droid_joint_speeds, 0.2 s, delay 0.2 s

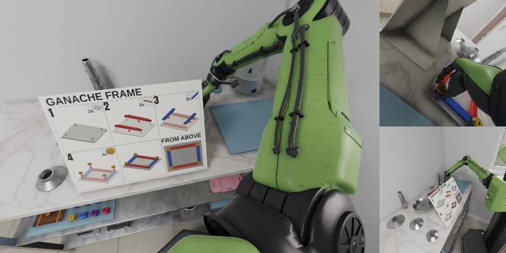R joints -45 127 83 52 71, 479 -391 39, 0 0 -100, 34 94 0, 3, tips -2 33 125, 30 59 126, 7 44 70, -10 42 62. Torso joints 599. Base. Head -38 48. Camera 112 -49 493, 53 -41 -74, -62 -79 0

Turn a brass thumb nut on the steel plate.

[0.00, 0.00, 0.00, 0.00, 0.00, 0.81, 0.059, -0.021, 0.000, -0.054, 0.019, 0.003, 0.000, 0.000, 0.000, 0.000, 0.000, 0.000, 0.000, 0.000, 0.000, 0.00, 0.00, 0.00]
